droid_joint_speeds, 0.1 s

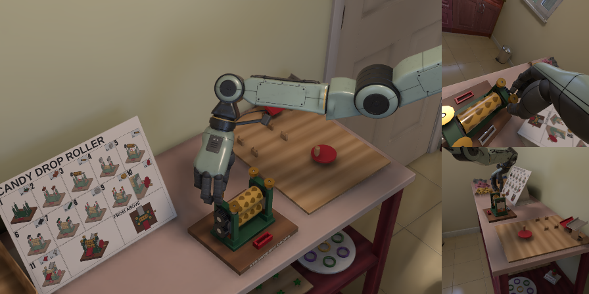R joints -29 49 40 36 -83 -83, 607 439 172, 0 0 -100, -33 94 0, 26, tips 19 34 149, 31 79 150, 8 78 150, -13 48 79. Torso joints 829. Base. Camera -197 1321 1358, 51 -56 -66, -74 -67 0

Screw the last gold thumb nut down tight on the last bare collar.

[0.01, 0.38, -0.79, 0.09, 0.07, -0.50, 0.95, -0.008, 0.010, 0.000, -0.002, -0.012, -0.007, 0.000, 0.000, 0.000, 0.000, 0.000, 0.000, 0.000, 0.000, 0.000, 0.00]
